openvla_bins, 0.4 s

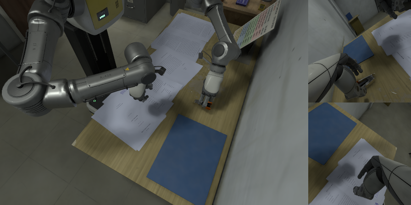R -25 -45 789, 31 2 95, -44 89 13, 14, tips 15 29 134, 17 72 136, 7 47 80, -11 43 71. L 237 -21 847, 1 52 85, 32 -81 49, 43, tips 14 -21 134, 25 -80 135, 7 -81 135, -11 -43 71. Base. Camera 761, 0 -53 -85

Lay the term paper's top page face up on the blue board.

128 128 128 128 128 128 36 128 128 128 128 128 128 128 128 128 128 128 128 114 80 117 128 127 128 54 129 118 128 128 135 128 128 138 128 128 128 128 128 128 128
